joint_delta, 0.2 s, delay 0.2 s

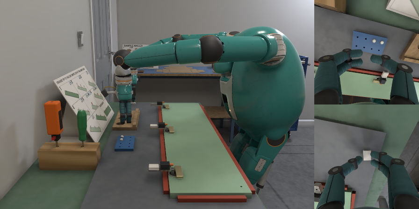R joints 94 44 -96 52 -74 71 -77, 611 -249 54, 0 0 -100, 22 -98 0, 19, tips 0 -19 146, 12 17 147, -12 17 147. L joints 90 57 -82 57 -81 81 -61, 599 340 116, 0 0 -100, 17 -99 0, 16, tips 0 17 130, 12 -16 131, -12 -16 131. Torso joints 473. Base. Camera 498 1315 461, -2 -96 -27, -100 2 1

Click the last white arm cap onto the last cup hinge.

R488492499491497489497501t500500500i500500500m500500500 L500500500500500500500499t500500500i500500500m500500500 B500500500
